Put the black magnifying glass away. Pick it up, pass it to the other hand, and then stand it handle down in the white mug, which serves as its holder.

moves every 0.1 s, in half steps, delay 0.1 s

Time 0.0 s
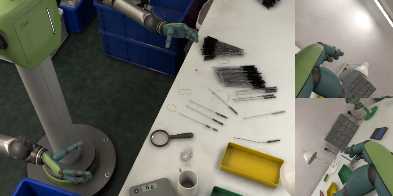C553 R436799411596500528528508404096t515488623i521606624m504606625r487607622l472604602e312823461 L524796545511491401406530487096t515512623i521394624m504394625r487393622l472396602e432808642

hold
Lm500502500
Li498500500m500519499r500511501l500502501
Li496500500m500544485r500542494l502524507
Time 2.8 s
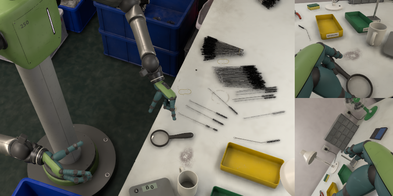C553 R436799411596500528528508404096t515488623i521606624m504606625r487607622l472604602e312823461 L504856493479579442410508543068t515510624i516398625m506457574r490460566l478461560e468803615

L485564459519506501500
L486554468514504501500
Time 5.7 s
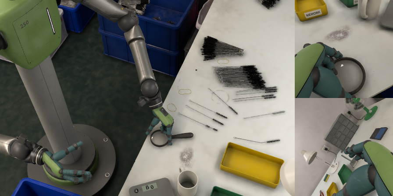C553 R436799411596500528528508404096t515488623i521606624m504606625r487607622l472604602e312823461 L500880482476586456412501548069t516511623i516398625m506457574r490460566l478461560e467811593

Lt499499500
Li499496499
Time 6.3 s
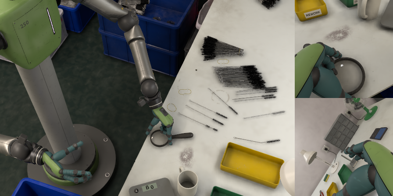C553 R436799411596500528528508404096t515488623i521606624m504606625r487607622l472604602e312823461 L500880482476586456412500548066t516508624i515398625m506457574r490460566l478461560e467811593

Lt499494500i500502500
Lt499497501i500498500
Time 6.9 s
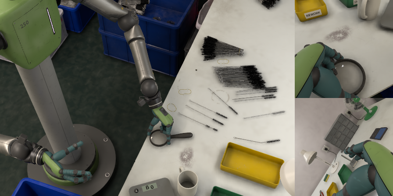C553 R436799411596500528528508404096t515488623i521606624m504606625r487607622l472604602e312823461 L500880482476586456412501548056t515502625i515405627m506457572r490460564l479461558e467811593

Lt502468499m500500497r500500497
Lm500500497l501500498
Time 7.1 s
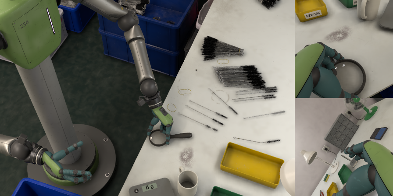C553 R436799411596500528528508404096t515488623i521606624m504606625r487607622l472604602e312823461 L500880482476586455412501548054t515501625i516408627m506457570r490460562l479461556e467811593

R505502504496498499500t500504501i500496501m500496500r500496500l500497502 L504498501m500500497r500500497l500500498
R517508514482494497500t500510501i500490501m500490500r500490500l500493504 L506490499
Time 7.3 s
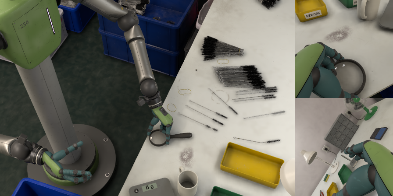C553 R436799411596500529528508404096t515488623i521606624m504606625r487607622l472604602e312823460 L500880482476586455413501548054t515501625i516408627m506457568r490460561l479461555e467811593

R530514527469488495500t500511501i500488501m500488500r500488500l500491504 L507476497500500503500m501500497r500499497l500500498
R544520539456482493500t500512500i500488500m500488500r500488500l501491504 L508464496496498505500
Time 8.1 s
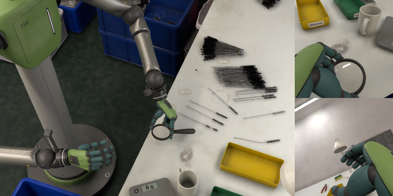C553 R455808430586516548548444433049t515514624i521579626m504580625r488580622l472581609e320805430 L503863480467579449412494548053t515500625i515407627m506456564r490459557l478460552e474804596

R570528567434474489500t500501500i500497500m500497500r500498500l500498500 L520446490483498520500r499499499l500499499e526464501
R570530567437474489500t500506499i500494499m500496499 L520450490486498519500
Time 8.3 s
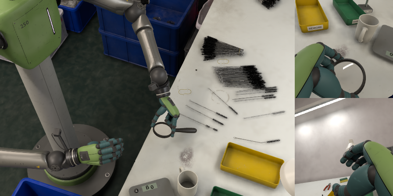C553 R462812437582525551551428453048t515516624i521578626m504580625r488578622l472580609e329804426 L505857478462573444412491548054t515500625i515407627m506456563r490458556l478459551e476800596

R571530569438476490500t500501500i500499500m500499500r500499500l500500499 L519456491486498519500
R571532569438476490500t500501500i500499500m500499500r500499500l500499500 L517460493486498517500
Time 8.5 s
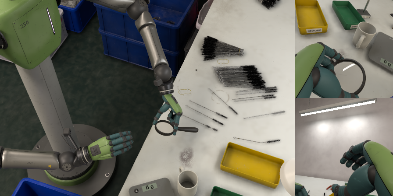C553 R470815444579534551551417477043t515517624i521575625m504576625r488576622l472578609e340802424 L507851477457567440413487548054t515500625i515407627m506456563r490457556l478458551e479797596

R571532566445478490500t501510499i500494500m500496500 L515466493487500515500
R567532561456482493500t500501500i500499500m500500501 L513470492488500513500
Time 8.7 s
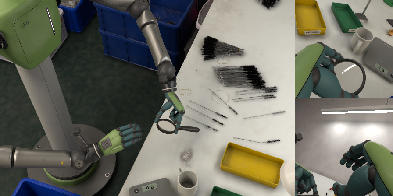C553 R479820454575545549547412508042t515518624i521575625m504576625r488576622l472578609e355801423 L509846476453559435414484548054t515500625i515407627m506456563r489457556l478458551e480795596

R560532553466488495500m500499500 L510476493492498511500
R551528542475492497500 L508480496493498510500
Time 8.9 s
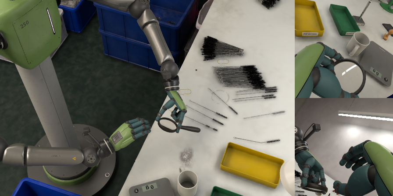C553 R485823458574549547545413521033t516524624i521571625m504574625r488575622l472577609e360800424 L510843475450555433415482549054t515500625i515407627m506456563r489457556l478458551e480795596

R541524532485494497500 L508484496494500508500
R529518521493498500500 L505488496495500506500
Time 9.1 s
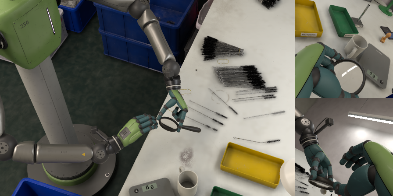C553 R491827463573552544543415531039t515520624i521574625m504575625r488575622l472577609e367800426 L511841474449552431415480548054t515500625i515407627m506456563r489457556l478458551e480795596

R518514513497500500500 L502492497
L501496498499500502500
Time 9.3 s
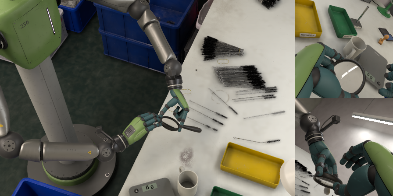C553 R495829466573554543542416534040t515519624i521574625m504574625r488575622l472577609e372801429 L511839474447549430415478549054t515500625i515407627m506456563r489457556l478458551e480796595

R502502501
hold
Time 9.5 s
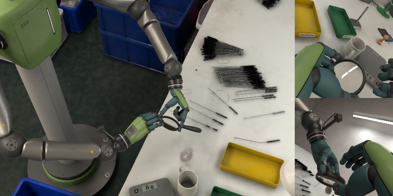C553 R495830467573553543542416534040t515519624i521574625m504574625r488575622l472577609e373801429 L512839474447548430416478549054t515500625i515407627m506456563r489457556l478458551e480796595

R500500500
R502502501
R506506505497498500500
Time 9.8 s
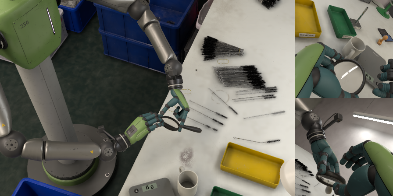C553 R495830467573553543542416534040t515519624i521574625m504574625r488575622l472577609e373801429 L512839474447548430416478549054t515500625i515407627m506456563r489457556l478458551e480796595

R513510509496498502500t500504500i500495500m500496500r500495500l500496500
R521514512495498504500t500510500i500490500m500490500r500490500l500491500
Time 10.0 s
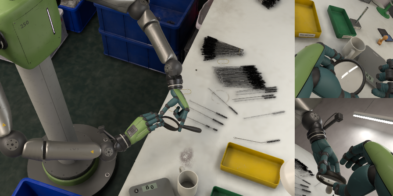C553 R496831467572554543542416536040t515519624i521574625m504574625r488575622l472577609e375801430 L511839474447548430416478549054t515500625i515407627m506456563r489457556l478458551e480796595

R524516515t500502500i500499500m500499500r500494500l500494500
R521516515497500500500t501511498i500495499m500497499r500494500l500494500
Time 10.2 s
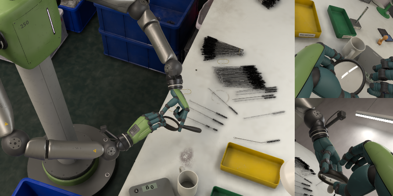C553 R499833469571556543543418537028t515525624i521568626m504568625r488569622l472571609e378801431 L511839474447548430416478549054t515500625i515407627m506456563r489457556l478458551e480796595

R519516514t500501500i500496500m500497500 Lt500470499
R517516510499500502500t500503500i500495500r500496500l500496500
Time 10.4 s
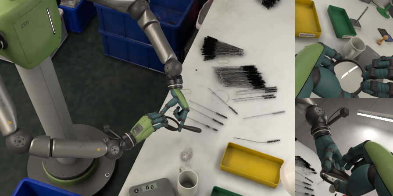C553 R501834470571556542543418538029t515525624i521569625m504570625r488567622l472570609e379801432 L511839474447548430416478549054t515500625i515407627m506456563r489457556l478458551e480796595

R516512509t499501501i500496500m500496500
R511508505i500498500m500497500
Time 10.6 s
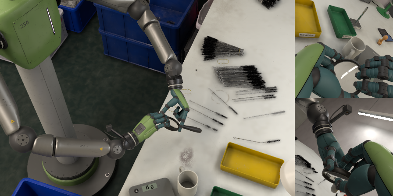C553 R503836471571557542543418538022t515528624i521564625m504566625r488565622l472567609e381802434 L511839474447548430416478549053t514500625i515407627m506456563r489457556l478458551e480796595

R506504505t501508498i500495499m500498499
Rt501500500i500500501m500499500
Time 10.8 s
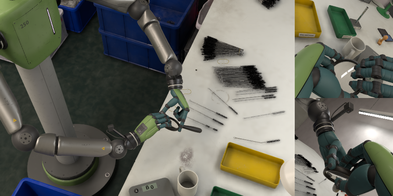C553 R504837472571557542543418538019t515529624i521563625m504564625r488564622l472566609e383802436 L511839474447548430416478549053t514500625i515407627m506456563r489457556l478458551e480796595

Rt500504499i500498500m500499500
Rt501509498i500495499m500498500r500495500l500494500
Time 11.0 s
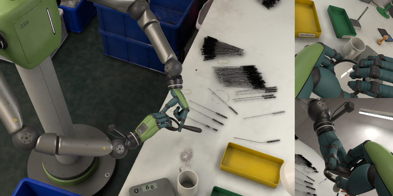C553 R504837472571557542543418538014t516533623i521561625m504563625r488563622l472566609e383802436 L512839474447548430416478549053t514500625i515407627m506456563r489457556l478458551e480796595

R500502500t501519494i499490496m500495498r500494500 Lt503470499
Rt503526489i499485494m500492497
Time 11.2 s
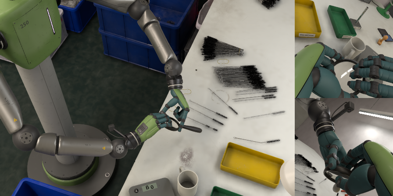C553 R504837472571557542543418538012t515534623i521561625m504563625r488563622l472565610e383802436 L512839474447548430416478549053t514500625i515407627m506456563r489457556l478458551e480796595

R500500500r500495498
Rt503524489i500484494r501494498l500498500
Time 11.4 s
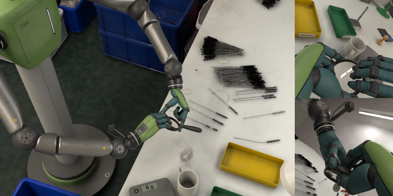C553 R504837472571557542543418538008t516537623i521560625m504561624r487560622l472560609e383802436 L512839474447548430416478549053t515500625i515407627m506456563r489457556l478458551e480796595

hold
Ri499484494
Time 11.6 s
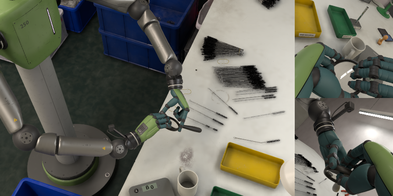C553 R504837472571557542543418538007t516537623i521560625m504560624r487560622l472559610e383802436 L511839474447548430416478549054t515500625i515407627m506456563r489457556l478458551e480796595

hold
hold
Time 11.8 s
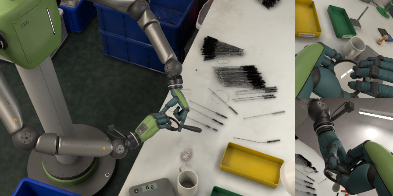C553 R504837472571557542543418538007t516537623i521560625m504560624r488560622l472558610e383802436 L511839474447548430416478549053t515500625i515407627m506456563r489457556l478458551e480796595

Lt501482501i501514502
R500498500500500500500 L500498500t500497500i500502500
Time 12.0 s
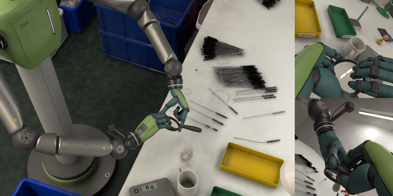C553 R504837472571557542543418538007t516537623i521560625m504560624r488559622l472558609e383802436 L511839474447548430416478549054t515500625i515406627m506456563r489457556l478458551e480796595

R500496500 L500496500t500501500i500501500
R500496500 L500494503t500501500i500501500
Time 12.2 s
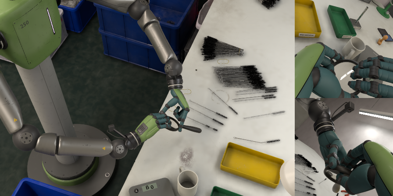C553 R504837472571557542543418538007t516537623i521560625m504560624r488559622l472558609e383802436 L512839474447548430416478549056t515501625i515405627m506456563r489457556l478458551e480796595

L505486511501500498500t500501501i500499500
R502498497 L514476522502500497500t500501501i500498500
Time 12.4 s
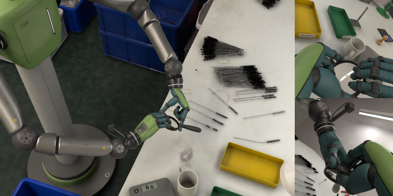C553 R504836472571557543543418538007t516538623i521560625m504560624r488559622l472558609e383802436 L512837475447549431416478549058t515503625i515405627m506456563r489457556l478458551e480795596

R502494487502506504500 L520466537509500491500t500508499i500494499m500501503r500501502l501501502
R502486480506512509500t500522490i500482493 L521462547517500487500i500491498m500500506r500501503l500501503
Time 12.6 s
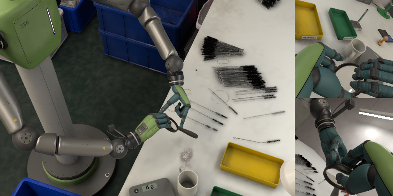C553 R504836471571557542544418537007t517539622i520561626m504560624r488557622l472558609e383801435 L514834478448552432415479548060t515505625i515404627m506456564r490458556l478458551e482792599

R502478467508520513500 L515464548522500484500t500507498i500492497m500500506r500502507l501502506
R505472459511524515500 L510472544524500483500i500495498m500500506r500500505l500501503e518448533
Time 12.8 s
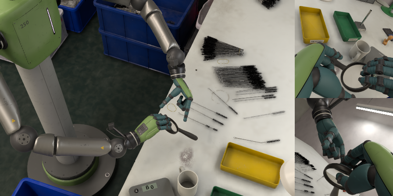C553 R505834468571560538551420531007t517538622i522561626m504560624r488558622l472558609e381800433 L516830484452560436414481547068t515511623i515398625m506456568r490459559l478460554e484786604

R505468452512528518500 L506476539523500485500i501496499m500500505r500501503
R506468450512530518500 L505482533521500485500m500501504r500500502l500500502
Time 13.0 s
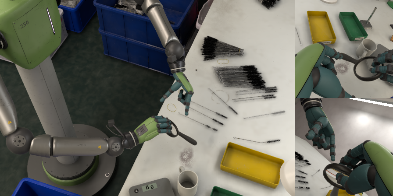C553 R505832464570562535557422524007t517538622i522561626m504560624r488558622l472558609e379800431 L517828488455567441413482545069t515512623i515400625m506456570r490459562l478460556e485783605

R505468449512530518500 L502488524517500487500m500500503r500500502
R506470447513530519500 L502490518514500491500r500500502
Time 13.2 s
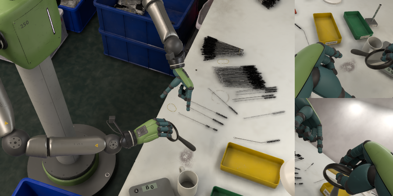C553 R506828458569565530565425514007t517538622i522561626m504560624r488558622l472558609e377798428 L518827491459573445412483544071t515512623i515396624m506457573r490459563l478460556e486780608

R507470449513528519500t498522491r500496498 L499492514510502493500r500500502l501500502
R507472449510528520500 L500494510506502495500r500500502
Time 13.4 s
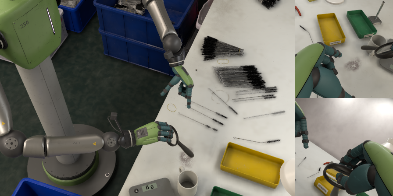C553 R506825452567569526571430503007t517538622i522561626m504560624r488558622l472558609e376795426 L518826493462577449411484543072t515512623i516395624m506456574r490459564l478460557e486778609

R506472447510530520500 L501498506504500498500
R505474449512530518500 Lr500501501
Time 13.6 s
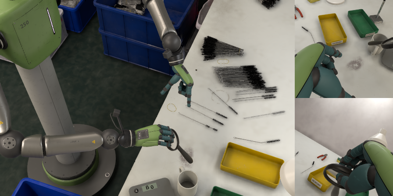C553 R507822446564573522576436492007t517538623i522561626m504560624r488558622l472558609e376791423 L518825494463579451411485543072t515512623i516395624m506456574r490459565l478460559e486777609

R507476453512528518500 L500500500l500501501
R506480455510524517500
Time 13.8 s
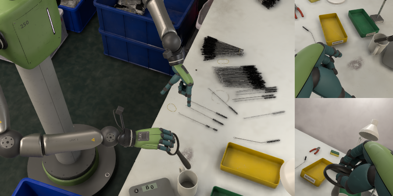C553 R507820441562577518579442480007t517538623i522560626m504560624r488558622l472558609e376787421 L518825494463579451411484543072t515512623i516395624m506456574r490460566l478460559e486777609

R505482462507520515500e514460488
R505486469506518512500e513466492
